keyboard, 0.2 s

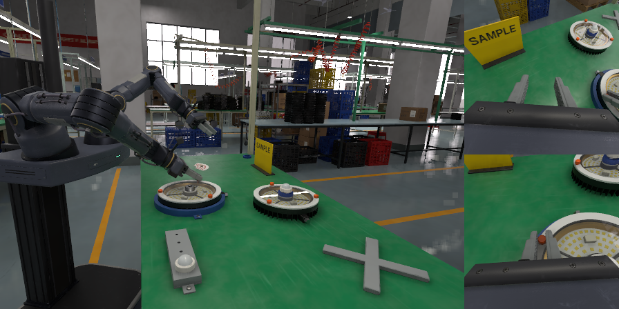R -124 325 998, 77 56 29, 35 0 -94, 13. L -90 182 1232, 77 59 -25, -31 1 -95, 45. Base. Camera 385, 1 22 97, 100 -3 0

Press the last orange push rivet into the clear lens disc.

R> z17
